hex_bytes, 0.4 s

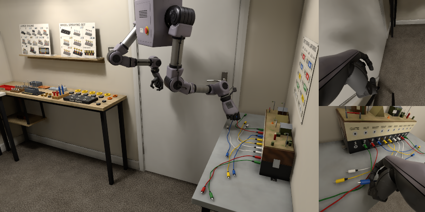R 456 594 1297, 25 93 28, 23 22 -95, 0, tips 14 37 108, 21 50 110, 5 45 63, -12 42 56, -28 40 51. L -49 508 1704, -45 87 -17, -80 -48 -36, 10, tips 15 -29 108, 22 -64 110, 5 -44 74, -11 -40 66, -27 -38 59. Base. Camera 646, -1 35 94, 100 3 0

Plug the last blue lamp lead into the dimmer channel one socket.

8BB8F07C169E84DDB5FEE8008008007FF7F27F7800800800800800800800800800800800800800800800E3D800800800800800800800800800800800800800800800800800800
